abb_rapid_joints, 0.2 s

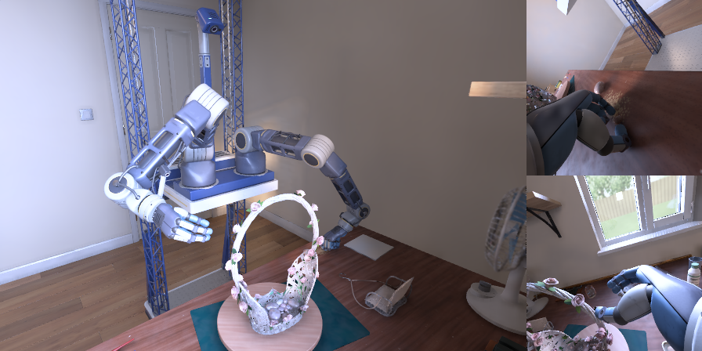R joints 15 56 -48 97 -66 -92 122, 721 -388 363, 38 82 -42, 91 -42 0, 36, tips 13 15 105, 20 63 105, 5 64 105, -9 34 56. L joints 4 85 -33 83 -112 -75 -3, 596 252 -4, -1 -5 -100, 35 94 -5, 13, tips 15 -21 89, 14 -58 91, 5 -37 62, -8 -34 56. Torso joints 643. Camera 1270 -669 678, -74 61 -30, 64 77 0
T_ROB_R: MoveAbsJ [15.0,56.1,-47.5,97.0,-66.1,-92.3,121.8], vmax, fine, tool0;
T_ROB_R: g_MoveTo 36.0;
T_ROB_R: Set_thumb [12.7,14.9,104.6];
T_ROB_R: Set_index [19.8,63.2,105.4];
T_ROB_R: Set_middle [5.1,63.8,105.4];
T_ROB_R: Set_ring [-8.5,33.7,55.6];
T_ROB_L: MoveAbsJ [3.7,85.0,-33.2,83.0,-111.8,-75.0,-2.9], vmax, fine, tool0;
T_ROB_L: g_MoveTo 13.1;
T_ROB_L: Set_thumb [14.8,-21.4,88.7];
T_ROB_L: Set_index [14.4,-57.6,90.6];
T_ROB_L: Set_middle [5.0,-36.7,62.4];
T_ROB_L: Set_ring [-8.3,-33.8,55.5];
Set_torso [643.1];

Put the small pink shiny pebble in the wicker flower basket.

T_ROB_R: MoveAbsJ [14.9,55.9,-47.6,97.0,-66.2,-92.3,121.9], vmax, fine, tool0;
T_ROB_R: Set_thumb [12.8,14.9,104.6];
T_ROB_R: Set_index [19.8,63.1,105.4];
T_ROB_R: Set_middle [5.1,64.0,105.4];
T_ROB_R: Set_ring [-8.5,33.3,55.4];
T_ROB_L: MoveAbsJ [3.4,85.6,-33.6,81.7,-113.8,-76.0,-4.0], vmax, fine, tool0;
T_ROB_L: g_MoveTo 17.6;
T_ROB_L: Set_thumb [13.7,-18.3,92.3];
T_ROB_L: Set_index [13.7,-59.9,92.2];
T_ROB_L: Set_middle [5.0,-36.7,62.5];
T_ROB_L: Set_ring [-8.3,-33.8,55.8];
